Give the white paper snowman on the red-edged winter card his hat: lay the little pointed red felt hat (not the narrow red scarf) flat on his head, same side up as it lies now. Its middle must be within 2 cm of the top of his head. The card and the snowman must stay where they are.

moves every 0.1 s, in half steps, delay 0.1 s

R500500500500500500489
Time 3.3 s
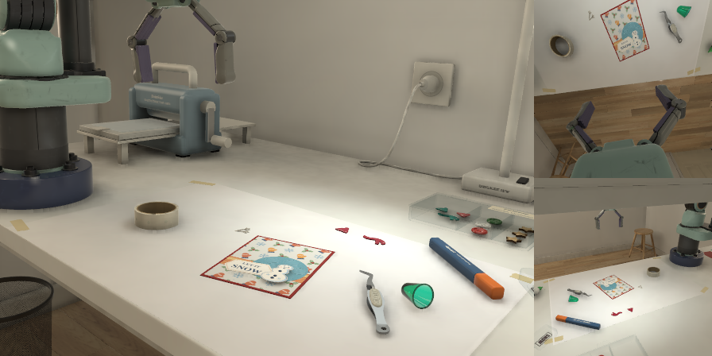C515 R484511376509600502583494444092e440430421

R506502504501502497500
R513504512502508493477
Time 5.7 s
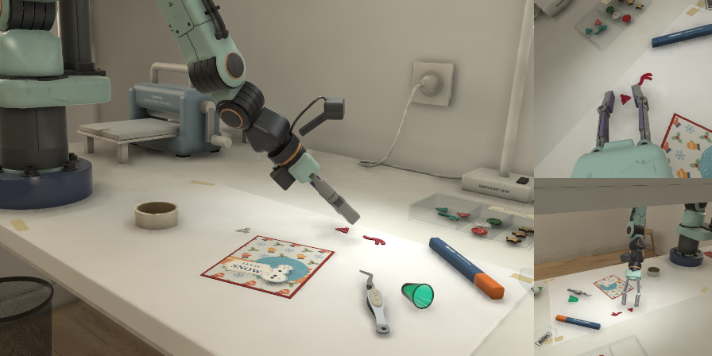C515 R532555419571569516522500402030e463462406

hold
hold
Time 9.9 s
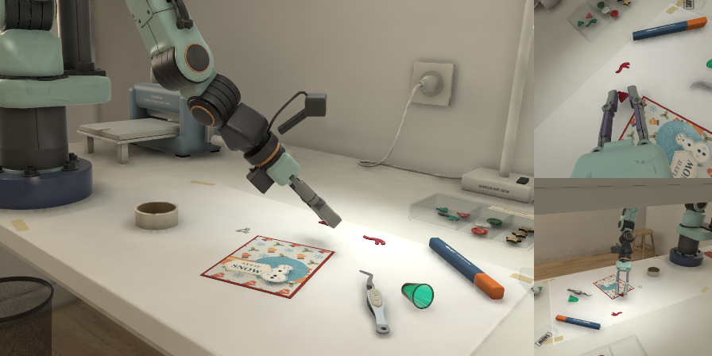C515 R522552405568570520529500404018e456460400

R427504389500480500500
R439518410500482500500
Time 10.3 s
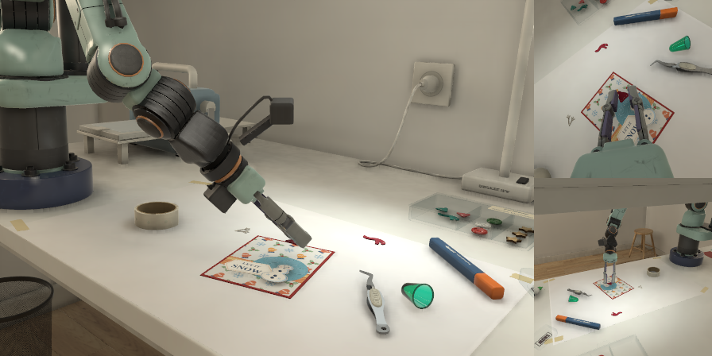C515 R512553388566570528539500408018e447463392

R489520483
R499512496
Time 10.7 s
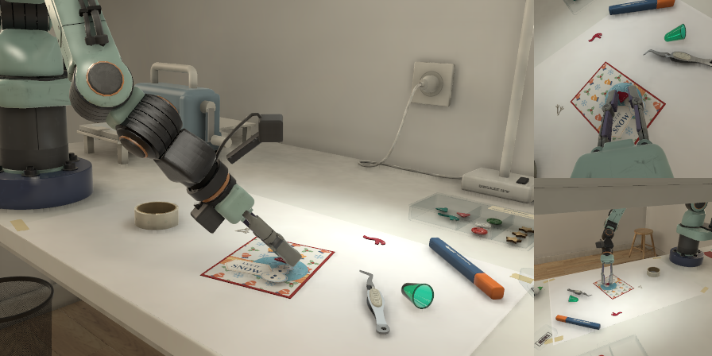C515 R510556385565570530541500409018e445467390

R500502500
hold
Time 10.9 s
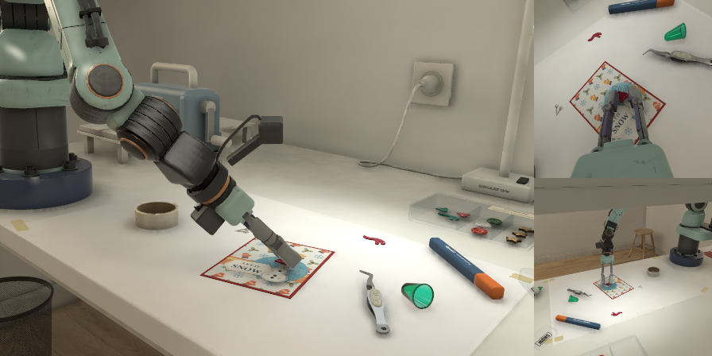C515 R510557385565570529541500409018e445468389

hold
R503502501
R503506501502500499500
R503508501
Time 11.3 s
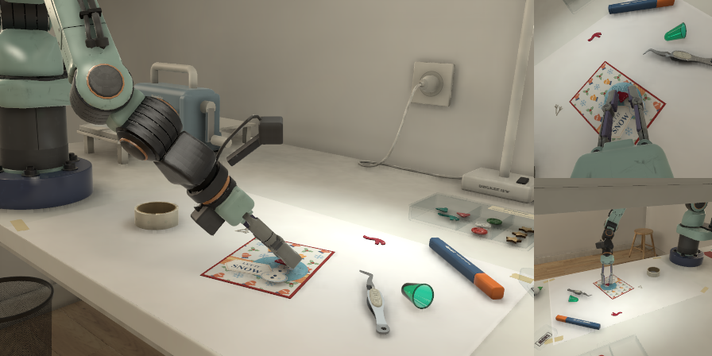C515 R510557385565570529541500409018e445468389

R503508501
R502506499
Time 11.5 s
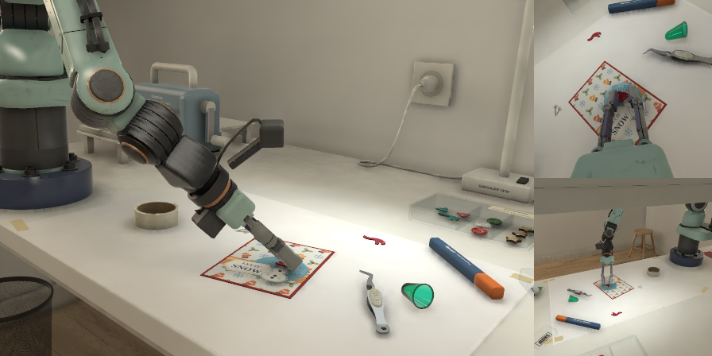C515 R510558385565570530541500409018e445468389

R500506500
R500506500
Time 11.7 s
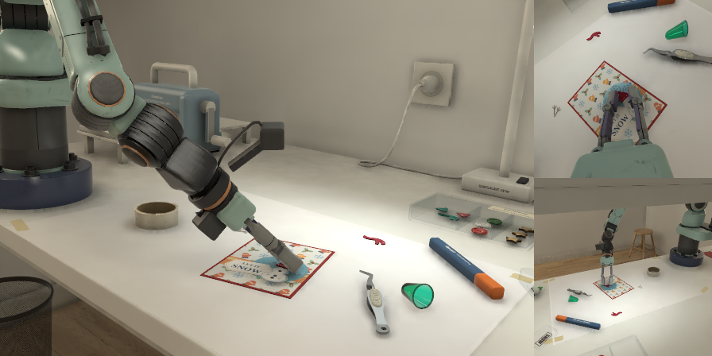C515 R510558385565569530541500409018e445469389

R500506500
R500500500
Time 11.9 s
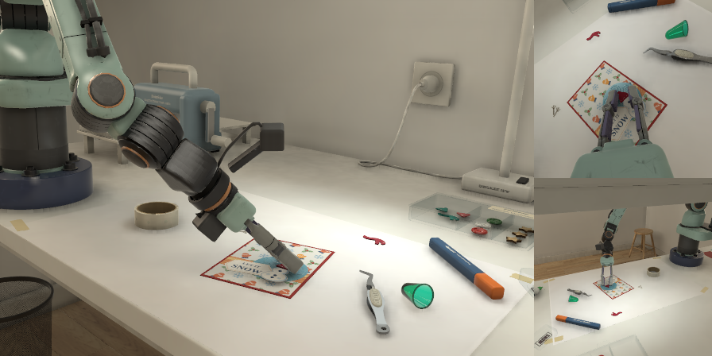C515 R510558385566569530541500409018e445469389

hold
hold
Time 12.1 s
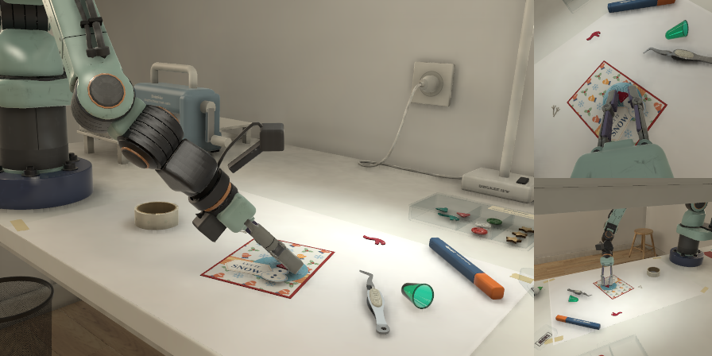C515 R510558385566569530541500409018e445469389

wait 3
R500500500500500500507
R500498500
hold
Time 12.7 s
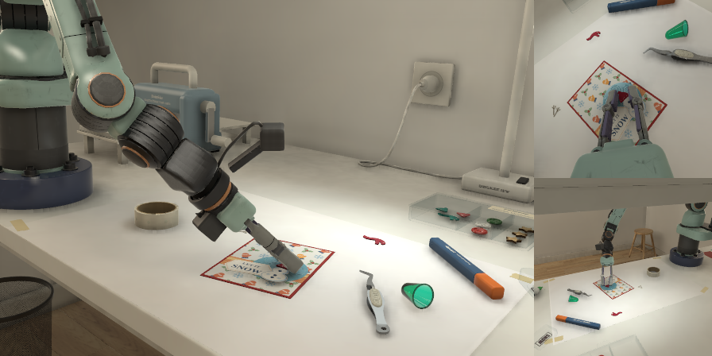C515 R510558385565569530541500409018e445469389

R500496500
R500492500
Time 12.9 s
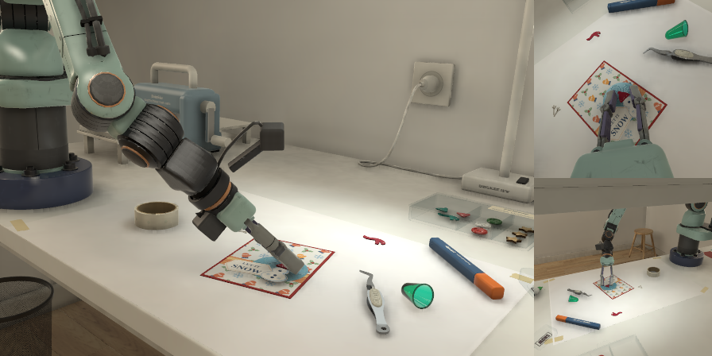C515 R510558385565569530541500409025e445469389

R498482501500500500536
R490446495
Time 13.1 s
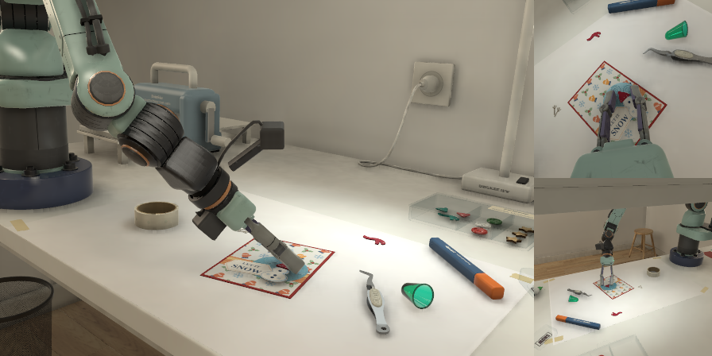C515 R510558385565569530541500409025e445469389

R477410490500500500540
R458384480500500500540
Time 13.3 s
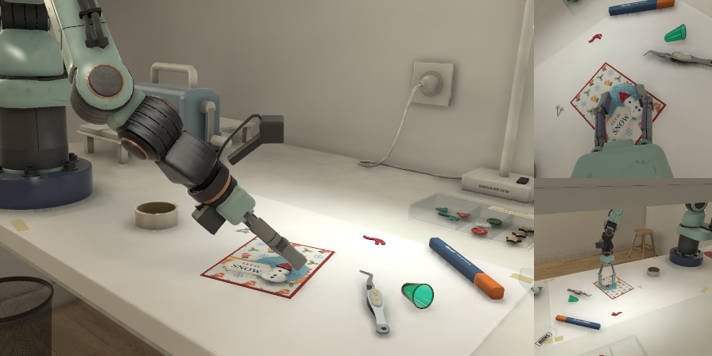C515 R510555385565569530541500409050e445467390

R443386475500500500523
R452420480
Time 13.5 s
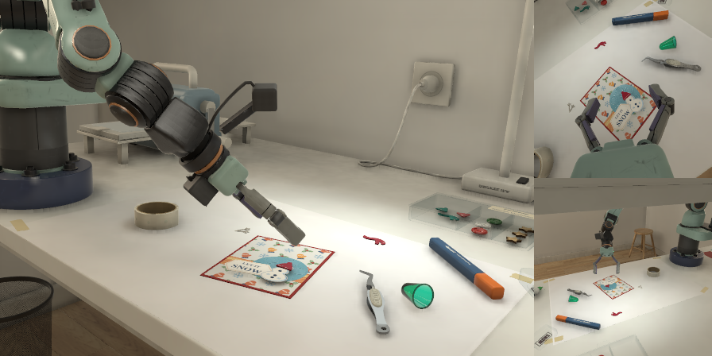C515 R507546383566569530541500409087e441459391

R472458489
hold
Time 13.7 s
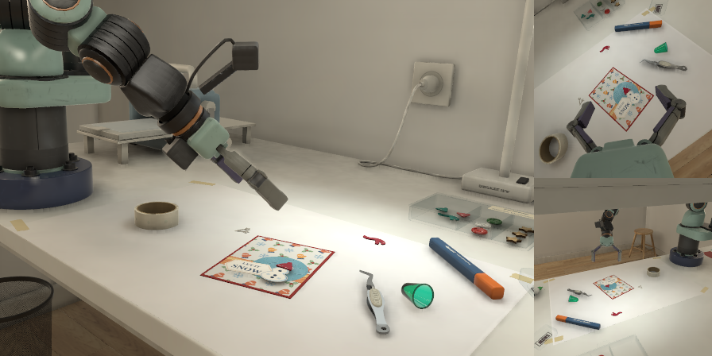C515 R502537381566569530541500409092e436453393

hold
hold
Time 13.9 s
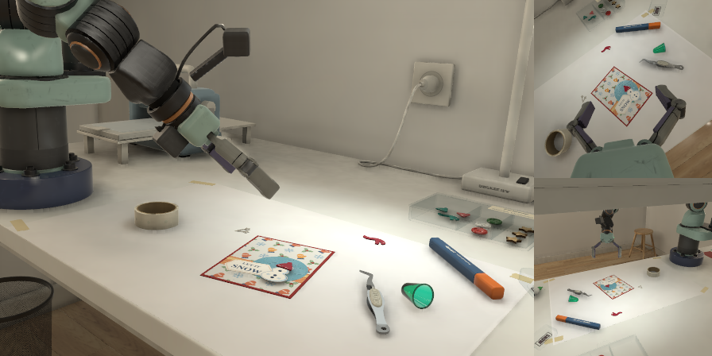C515 R501536381566569530541500409092e436452394

R500500500
hold
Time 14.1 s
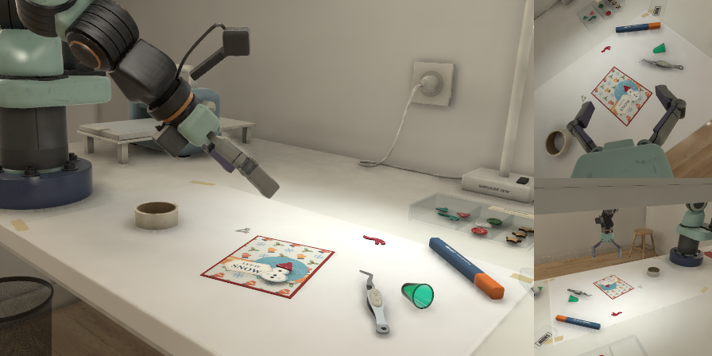C515 R501536381566569530541500409092e435452394

hold
hold
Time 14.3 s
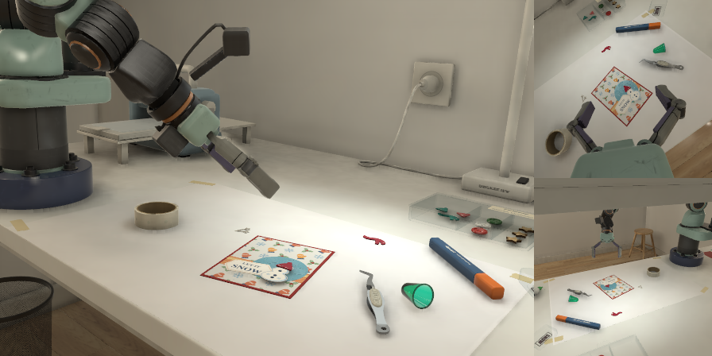C515 R501536381565569530541500409092e435452394

hold
hold
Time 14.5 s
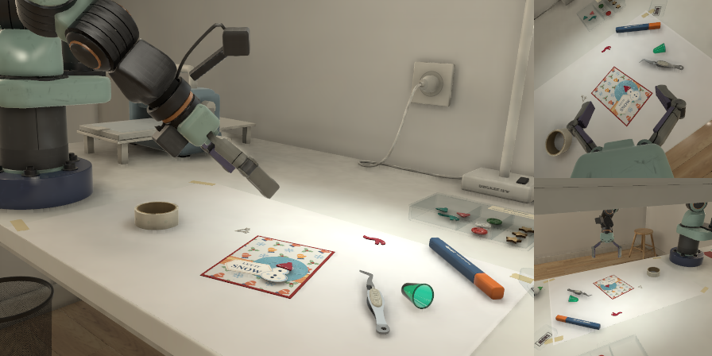C515 R501536381565569530541500409092e435452394

hold
hold
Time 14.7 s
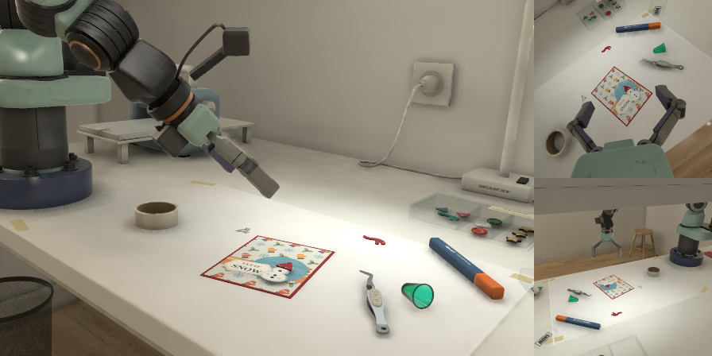C515 R501536381565569530541500409092e435452394

done
